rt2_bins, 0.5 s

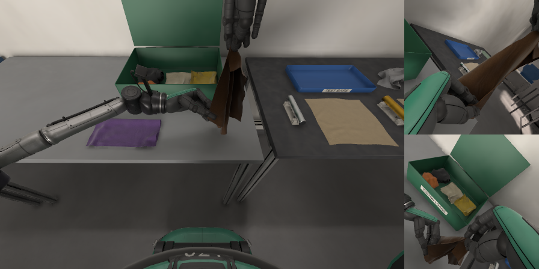R 460 -64 338, -1 1 -100, 97 26 0, 0, tips 16 44 122, 21 57 125, 4 54 124, -13 52 122, -28 54 109. L 444 -31 161, -53 -82 -23, -84 54 1, 0, tips 14 -39 126, 20 -50 126, 5 -49 126, -13 -47 122, -27 -48 109. Base. Head 0 46. Camera 138 0 475, 59 0 -81, 0 -100 0

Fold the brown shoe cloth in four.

0 128 128 128 128 128 128 255 128 128 128 128 128 128 128 128 128 128 128 128 128 128 128 128 128 128 128 128 128 255 128 128 128 128 128 128 128 128 128 128 128 128 128 128 128 128 128 128 128 128
